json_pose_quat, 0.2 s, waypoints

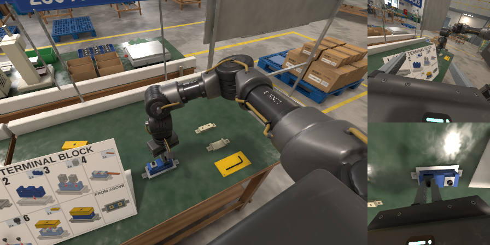R 505 -161 897, 0 0 -100, -13 99 0, 12. L 407 409 1172, 43 -90 -10, -90 -44 4, 110. Head -29 46. Camera 121 -38 1510, 61 -33 -72, -48 -88 0
{"right": {"position": [0.505, -0.161, 0.897], "rotation": [0.001, 0.067, -0.998, 0.000], "gripper": 0.012}, "left": {"position": [0.407, 0.409, 1.172], "rotation": [0.370, 0.635, -0.381, 0.561], "gripper": 0.110}, "head": [-0.500, 0.799]}

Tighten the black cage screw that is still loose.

{"right": {"position": [0.506, -0.162, 0.897], "rotation": [0.001, 0.068, -0.998, 0.000], "gripper": 0.019}, "left": {"position": [0.408, 0.410, 1.172], "rotation": [0.372, 0.634, -0.384, 0.559]}, "head": [-0.497, 0.798]}
